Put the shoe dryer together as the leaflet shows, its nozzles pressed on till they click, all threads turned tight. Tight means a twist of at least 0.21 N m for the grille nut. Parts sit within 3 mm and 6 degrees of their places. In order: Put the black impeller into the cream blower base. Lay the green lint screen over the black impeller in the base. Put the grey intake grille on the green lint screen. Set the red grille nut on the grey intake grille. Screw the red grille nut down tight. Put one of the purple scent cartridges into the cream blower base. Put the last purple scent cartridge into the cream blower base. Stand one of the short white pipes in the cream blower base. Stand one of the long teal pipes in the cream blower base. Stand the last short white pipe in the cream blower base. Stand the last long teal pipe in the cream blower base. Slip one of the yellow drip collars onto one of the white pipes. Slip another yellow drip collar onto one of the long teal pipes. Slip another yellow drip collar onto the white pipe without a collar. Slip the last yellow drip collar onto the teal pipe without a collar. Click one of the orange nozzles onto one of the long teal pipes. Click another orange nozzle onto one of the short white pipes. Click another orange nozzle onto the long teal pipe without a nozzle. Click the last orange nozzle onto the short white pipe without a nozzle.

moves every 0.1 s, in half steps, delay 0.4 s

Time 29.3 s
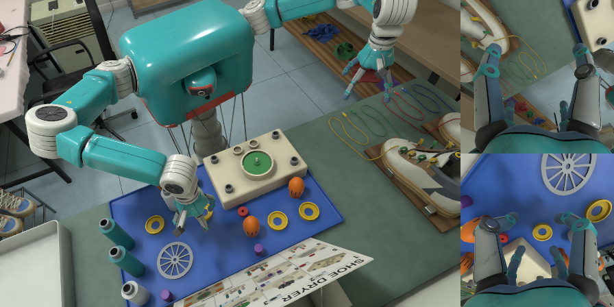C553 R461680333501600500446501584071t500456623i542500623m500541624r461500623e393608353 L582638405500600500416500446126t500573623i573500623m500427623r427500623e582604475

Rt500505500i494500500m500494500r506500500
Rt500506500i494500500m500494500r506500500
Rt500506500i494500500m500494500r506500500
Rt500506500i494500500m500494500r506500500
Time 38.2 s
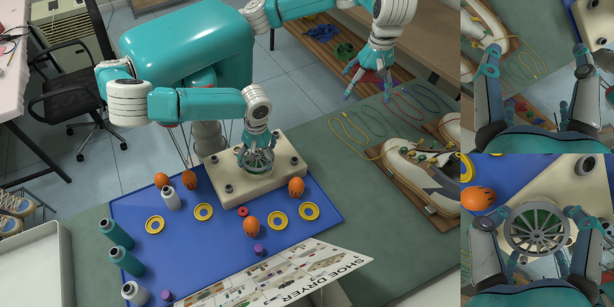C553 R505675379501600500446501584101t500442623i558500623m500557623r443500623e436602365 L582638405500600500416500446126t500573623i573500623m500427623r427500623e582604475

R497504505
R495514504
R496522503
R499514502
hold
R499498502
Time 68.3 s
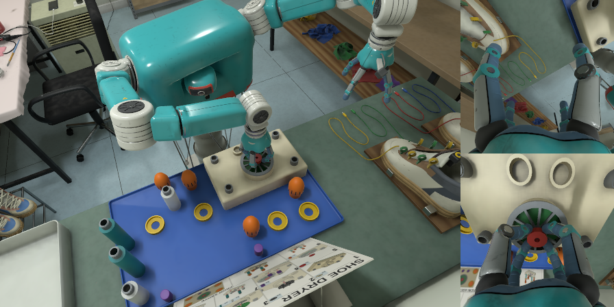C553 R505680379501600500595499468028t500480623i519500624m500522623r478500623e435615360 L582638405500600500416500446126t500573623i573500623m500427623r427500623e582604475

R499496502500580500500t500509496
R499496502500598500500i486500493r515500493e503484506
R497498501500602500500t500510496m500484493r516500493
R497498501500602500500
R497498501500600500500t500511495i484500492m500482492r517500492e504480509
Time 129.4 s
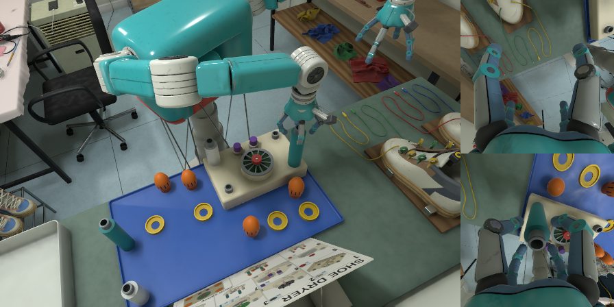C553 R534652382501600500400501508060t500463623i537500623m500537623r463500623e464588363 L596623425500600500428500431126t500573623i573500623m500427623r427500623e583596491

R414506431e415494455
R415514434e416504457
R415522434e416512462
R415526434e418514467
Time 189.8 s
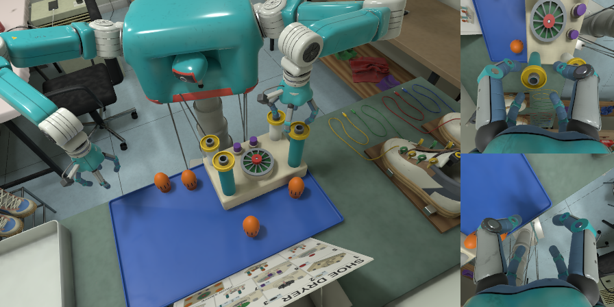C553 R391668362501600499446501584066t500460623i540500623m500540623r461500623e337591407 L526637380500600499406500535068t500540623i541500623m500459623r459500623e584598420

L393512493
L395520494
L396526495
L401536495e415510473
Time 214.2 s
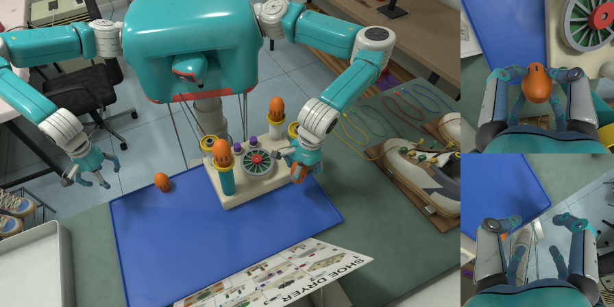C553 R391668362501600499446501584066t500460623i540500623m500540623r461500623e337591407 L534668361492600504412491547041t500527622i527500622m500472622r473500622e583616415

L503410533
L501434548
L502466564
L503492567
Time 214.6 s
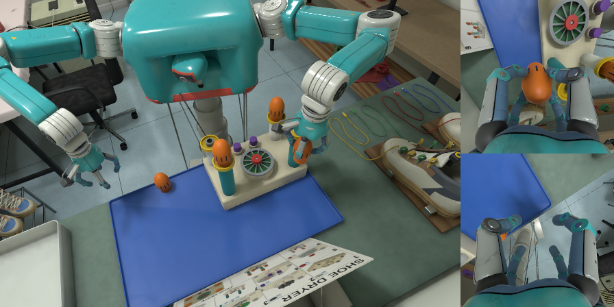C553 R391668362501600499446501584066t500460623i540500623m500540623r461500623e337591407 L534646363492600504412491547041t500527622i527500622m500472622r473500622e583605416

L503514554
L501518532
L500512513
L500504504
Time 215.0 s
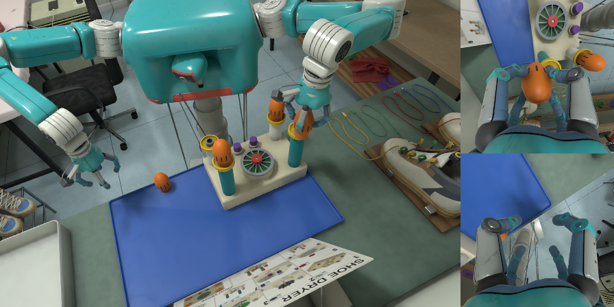C553 R391668362501600499446501584066t500460623i540500623m500540623r461500623e337591407 L534632373492600503412491547041t500527622i527500622m500472622r473500622e586599422

hold
hold
L501500503
L501504503
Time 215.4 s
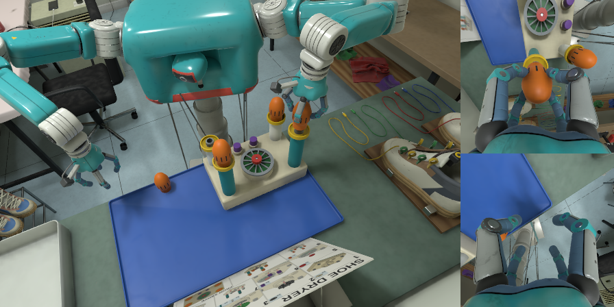C553 R391668362501600499446501584066t500460623i540500623m500540623r461500623e337591407 L535635381492600504412491547041t500527622i527500622m500472622r473500622e590600427

L501506503
L501508503
L501510503
L499512502
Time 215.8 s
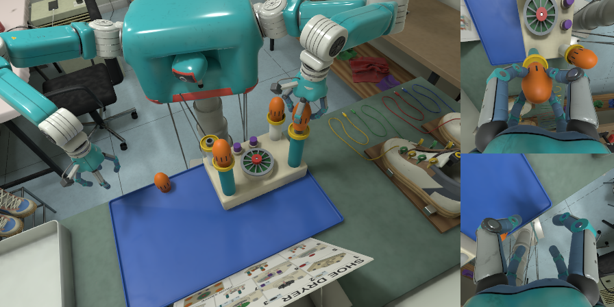C553 R391668362501600499446501584066t500460623i540500623m500540623r461500623e337591407 L535636381492600504412491547041t500527622i527500622m500472622r473500622e590600427

L499508502
hold
hold
L502506501
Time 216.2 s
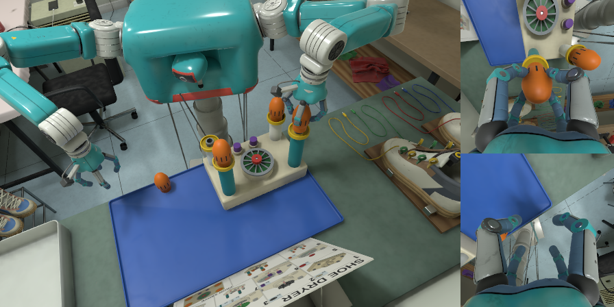C553 R391668362501600499446501584066t500460623i540500623m500540623r461500623e337591407 L535638381492600504412491547041t500527622i527500622m500472622r473500622e590601427

L502514501
L501520503
L501520503
L501526503
L502530501e502506501
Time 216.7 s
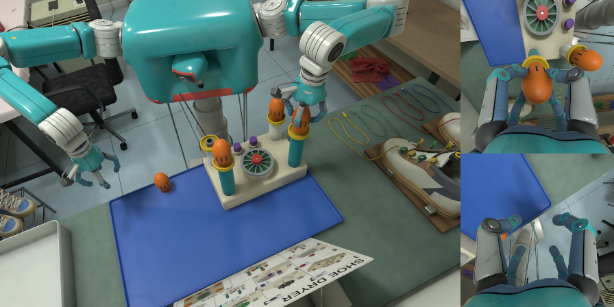C553 R391668362501600499446501584066t500460623i540500623m500540623r461500623e337591407 L535639381492600503412491547041t500527622i527500622m500472622r473500622e591601427

L502524501
L501520503
L504510502
L502502501
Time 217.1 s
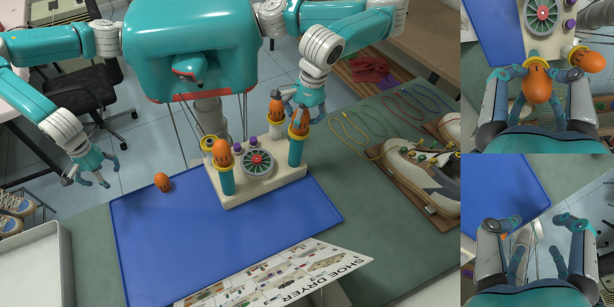C553 R390668362501600499446501584066t500460623i540500623m500540623r461500623e337591407 L535642381492600503412492547041t500527622i527500622m500473621r473500621e591602428

L501500503
L501500503
hold
hold
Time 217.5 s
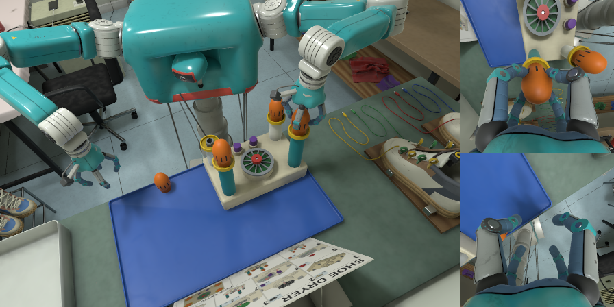C553 R390668362501600499446501584066t500460623i540500623m500540623r461500623e337591407 L535641381492600503412492547041t500527622i528500622m500473621r473500621e591602428

R531504510t500499500i502500500m500502500r498500500 L501498503t500486495i480500492m500520492r520500492
R564512521 Lt500500501i499500500m500501500r501500500
R585518527i501500500 L502498501t500501500i501500500m500499500r499500500
R595522530 Lt500502500i502500500m500498500r498500500
R598526532 Lt500503499i502500500m500498500r498500500
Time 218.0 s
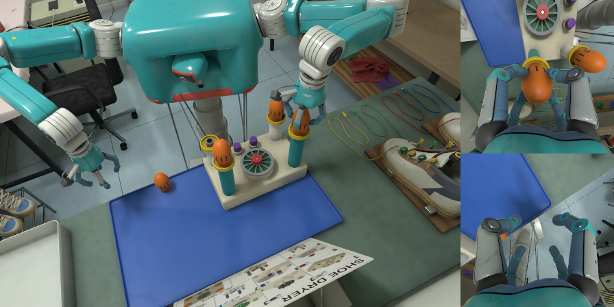C553 R391668362501600499447501585066t500460623i540500623m500540623r461500623e339591406 L535641381492600504412492547041t500527622i528500622m500473622r473500622e591601428

R595528530e575508454 L501494503i502500500m500498500
R575534524e565512462 L501472503
R550536517e548514474 L502448501499500497500
R524524510e526514485 L507428504498500495500r499500500
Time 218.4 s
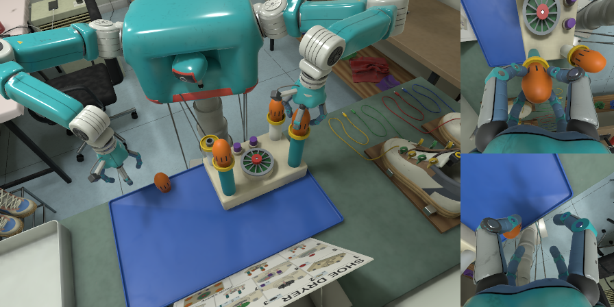C553 R411673368501600499446501584069t500459623i541500623m500541623r459500623e351593396 L535641381492600504412491547047t500530623i530500623m500470622r471500622e591601428

L512422507495500493500t500501500i501500500m500499500r498500500
L517440511493500492500t500502501i502500501m500498501r497500501
L517466511494500490500
L511486506
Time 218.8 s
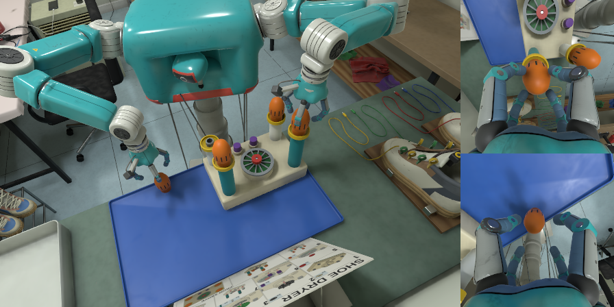C553 R425680372500600499446501584069t500459623i541500623m500541623r459500623e361594390 L535636381493600504412492547050t500532622i532500623m500468622r470500622e590599427

L504496502i501500500m500499500r499500500
Lr499500500
hold
R502500501t500504500i496500500m500496500r504500500
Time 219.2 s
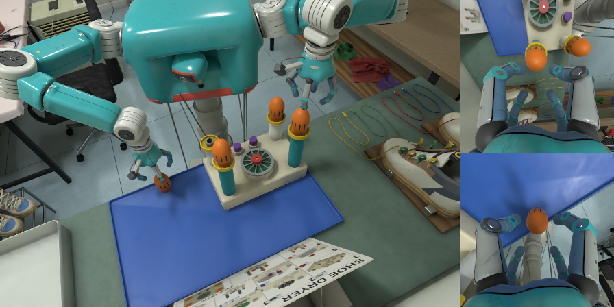C553 R426681373501600499446501584069t500459623i541500623m500541623r459500623e362595390 L539624383499600500412499547053t500533623i533500623m500467623r467500623e589594429

R502518501500498500500t500505500i495500500m500495500r505500500
R502536501502498501500i495500500
R499542502t500505500i495500500m500495500r504500500
R499542502t500505500i495500500m500496500r504500500
R499536502t500505500i495500500m500496500r504500500
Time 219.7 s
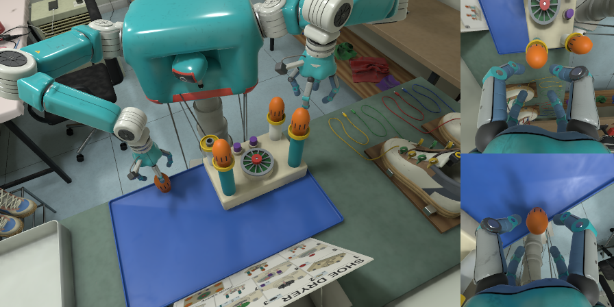C553 R426681373501600499446501584068t500460623i541500623m500541623r459500623e362595390 L539623383500600499412500547054t500534623i534500623m500466623r466500623e589594429

R501526503t500505500i495500500m500496500r504500500
R501512503t500505500i495500500m500496500r504500500
Rt500505500i495500500m500496500r504500500
R499498502t500499500i498500500m500496500r504500500
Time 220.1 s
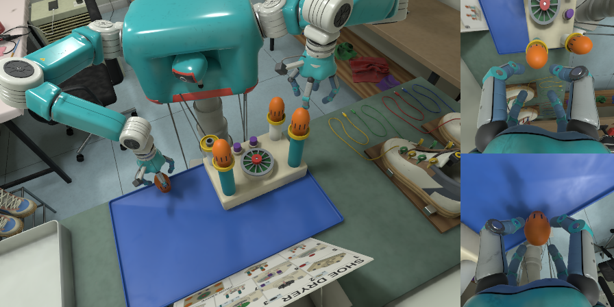C553 R426690372500600500446500584055t500466623i535500623m500535623r465500623e364601387 L539623383500600500412500547054t500534623i534500623m500466623r466500623e589594429

Rt500499500i501500500m500501500r504500500
Rt500501500i499500500m500500501r499500500
R500492500t500512496i484500494m500485495r514500495
R502468501t500522490i469500485m500470486r528500486
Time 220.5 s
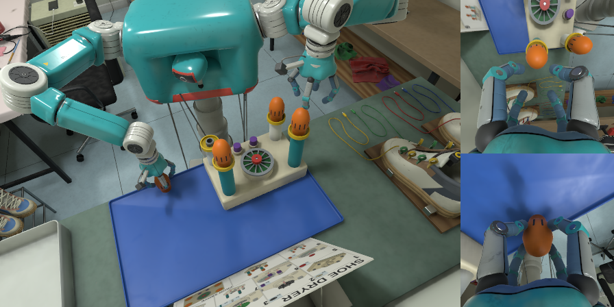C553 R426694373500600500446500584046t500472623i530500623m500531623r469500623e365603387 L539623383500600500412500547054t500534623i534500623m500466623r466500623e589594429

R505436503t500528485i462500476m500462477r537500478
R511412506i463500477m500463478e499446515
R517402507t500526486r535500479
R527400510i464500478m500464479
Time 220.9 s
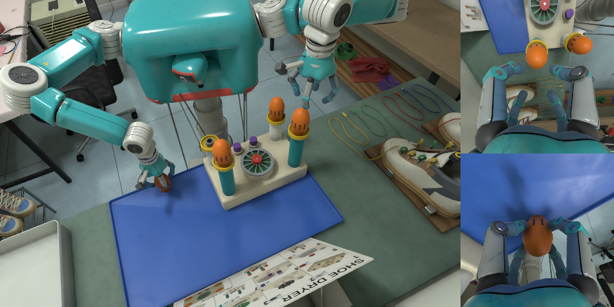C553 R426693372500600500446500584043t500473623i528500623m500529623r472500622e364602387 L539623383500600500412500547054t500534623i534500623m500466623r466500623e589594429

R538406514
R550412517
R561418521
R571430524
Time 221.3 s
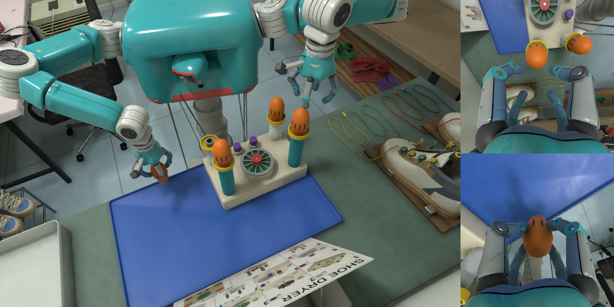C553 R429674373501600500446501584041t500474622i527500622m500528622r473500622e364590391 L539623383500600500412500547054t500534623i534500623m500466623r466500623e589594429

R580440529
R586450530e578470503
R588460531
R586474530
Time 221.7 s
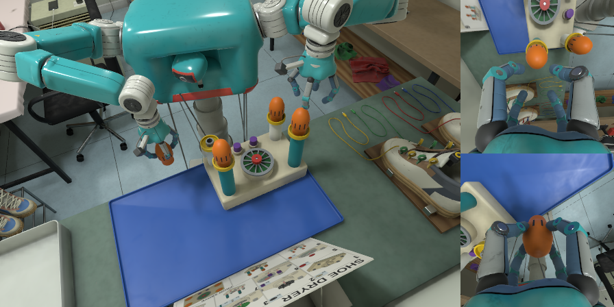C553 R440656378500600500446500584041t500474622i527500622m500529622r473500622e373582392 L539623383500600500412500547054t500534623i534500623m500466623r466500623e589594429

R578490528
R555510520
R530524512
R512520504 L499496502
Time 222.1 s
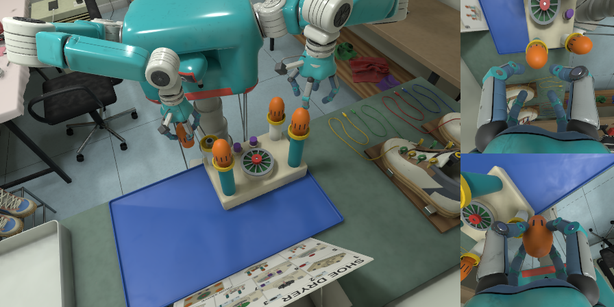C553 R457647383500600500446500584041t500474622i527500622m500529622r473500622e386577392 L539623383500600500412500547054t500534623i534500623m500466623r466500623e589594429

R504508502498500499500
hold
hold
R499498502
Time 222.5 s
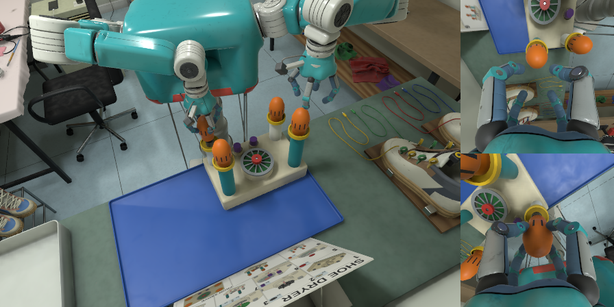C553 R470649388500600500446500584041t500474622i527500622m500529622r473500622e399579392 L539623383500600500412500547054t500534623i534500623m500466623r466500623e589594429

hold
hold
R497500501
R496504500
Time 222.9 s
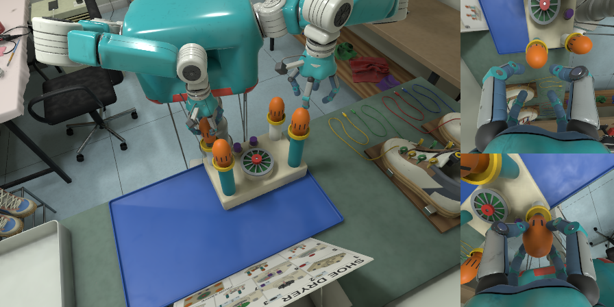C553 R470650388500600499446501584041t500474622i527500622m500529622r473500622e399579392 L539623383500600500412500547054t500534623i534500623m500466623r466500623e589594429

R496506500
R498508499
R500510500
R501512503
R500508504
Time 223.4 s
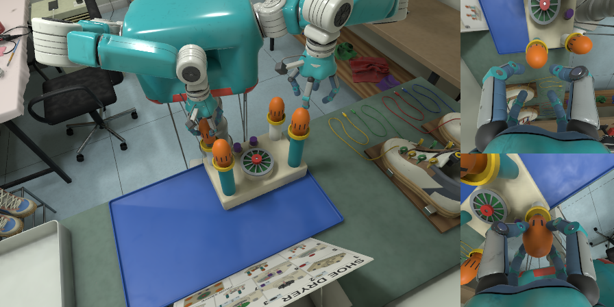C553 R470651388500600500446501584041t500474622i527500622m500529622r473500622e399579392 L539623383500600500412500547054t500534623i534500623m500466623r466500623e589594429

R498506504
hold
hold
R499500502
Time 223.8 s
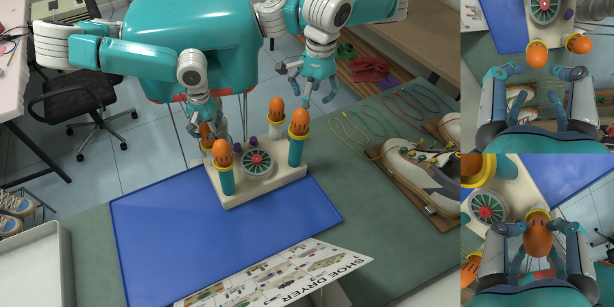C553 R470653387501600499446501584041t500474622i527500622m500528622r473500621e399580391 L539623383500600500412500547054t500534623i534500623m500466623r466500623e589594429

R500494504
hold
hold
R499502502
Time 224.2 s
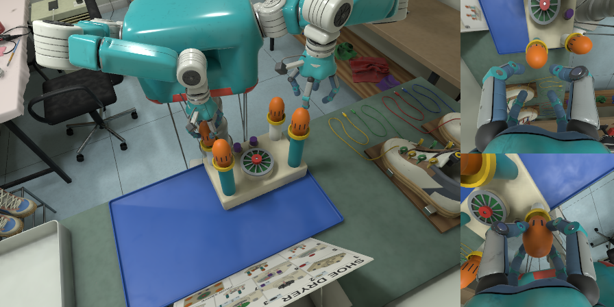C553 R470653387501600499446501584041t500474622i527500622m500528622r473500621e399580391 L539623383500600500412500547054t500534623i534500623m500466623r466500623e589594429

R499508502
hold
hold
hold
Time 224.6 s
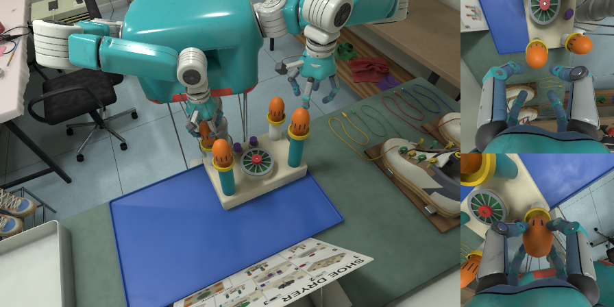C553 R470653388501600499446501584041t500474622i527500622m500528622r473500621e399580391 L539623383500600500412500547054t500534623i534500623m500466623r466500623e589594429

R499508502
R499514502
R499518502
R499520502
R499526502
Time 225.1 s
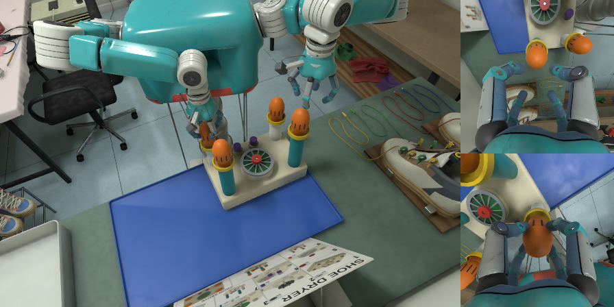C553 R470654388501600499446501584041t500474622i527500622m500528622r473500621e399581391 L539623383500600500412500547054t500534623i534500623m500466623r466500623e589594429

R499530502
hold
hold
R498510504
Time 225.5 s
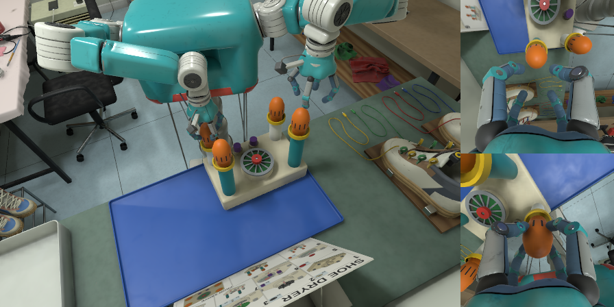C553 R470657388501600499446501584040t500474622i527500622m500528622r473500621e400582390 L539623383500600499412500547054t500534623i534500623m500466623r466500623e589594429

R498500504
R499500502
R499500502
hold
hold
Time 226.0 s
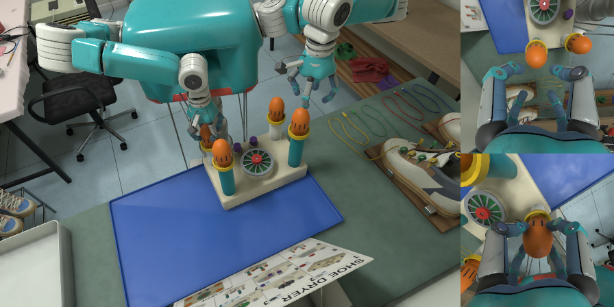C553 R470656388501600499446501584040t500474622i527500622m500528622r473500621e400582390 L539623383500600499412500547054t500534623i534500623m500466623r466500623e589594429

R499498502t500520491i471500486m500471487r528500487
R499496502t500507498i489500497m500489497r510500497
Rt500499500i501500500m500501500r499500500
Rt500498500i502500500m500502500r498500500
Rt500497500i502500500m500502500r498500500
R499494502t500497500i503500500m500503500r497500500
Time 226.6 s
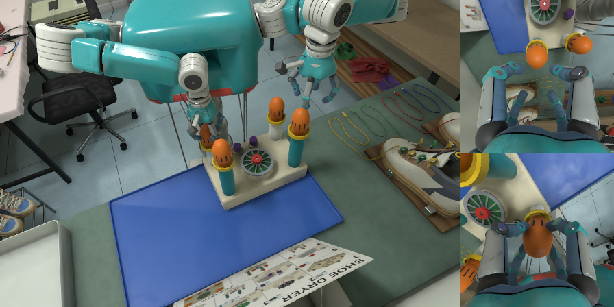C553 R470656388501600499446501584041t500474622i527500622m500528622r473500622e399582391 L539623383500600500412500547054t500534623i534500623m500466623r466500623e589594429

R496470503t500487500i513500500m500512500r487500500
R491442500t500486500i514500500m500512500r486500500
R479422498r490500500
R465414497r495500500
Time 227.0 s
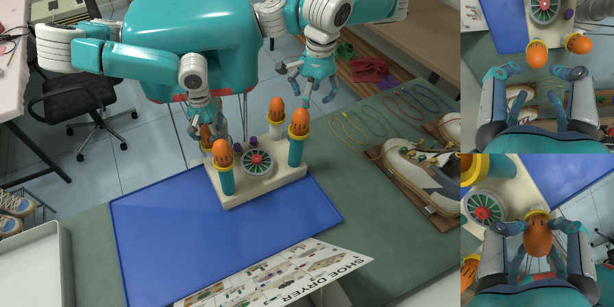C553 R470656388500600499446501584047t500471623i530500623m500531623r470500622e399582391 L539623383500600500412500547054t500534623i534500623m500466623r466500623e589594429

R454418498r498500501
R446432499
R454462498
R469490499
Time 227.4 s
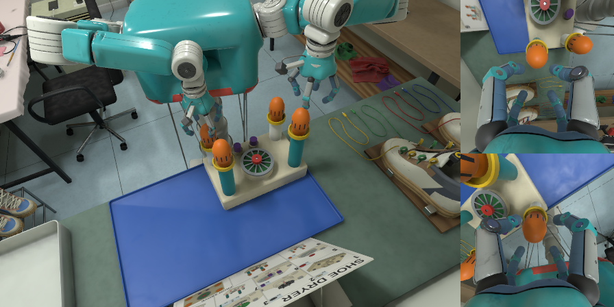C553 R467645387501600499446501584070t500458623i542500623m500542623r458500622e396577393 L539623383500600500412500547054t500534623i534500623m500466623r466500623e589594429

R484500500
R496500500
Re504494505
hold
